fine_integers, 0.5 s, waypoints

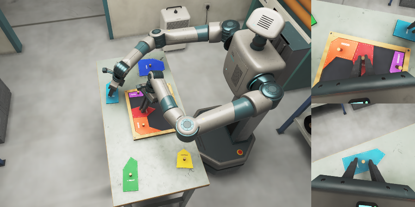R 819 -182 25, 32 -18 -93, -50 -86 0, 44. L 657 3 36, 34 13 -93, 36 -93 1, 13. Base. Camera 758 757 1231, -13 -54 -83, -97 22 1
81937,-18159,2487,28937,-7831,5532,4389,65650,321,3631,-29751,-5638,-5603,1267,0,0,0

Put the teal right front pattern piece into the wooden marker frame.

81959,-18168,2524,28927,-7820,5506,0,65634,300,3576,-29775,-5652,-5594,0,-4,6,4
